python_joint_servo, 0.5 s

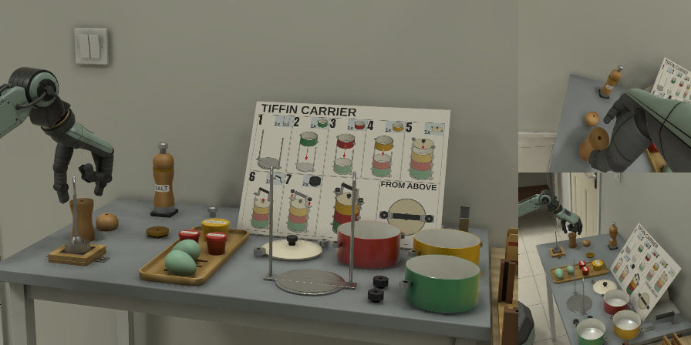R joints 23 3 113 2 -78 10, 565 -166 103, 7 12 -99, 87 -50 0, 39, tips 20 16 149, 20 96 150, 8 52 89, -13 48 80. Torso joints 722. Camera -801 -901 489, 94 25 -22, 26 -97 1
arm.servo_j([0.400, 0.053, 1.971, 0.038, -1.366, 0.177])
arm.gripper.move(0.039)
arm.move_thumb(0.020, 0.016, 0.149)
arm.move_index(0.020, 0.096, 0.150)
arm.move_middle(0.008, 0.052, 0.089)
arm.move_ring(-0.013, 0.048, 0.080)
torso.move(0.722)

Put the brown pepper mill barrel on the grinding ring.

arm.servo_j([0.399, 0.032, 1.912, 0.039, -1.285, 0.174])
arm.move_ring(-0.013, 0.049, 0.079)
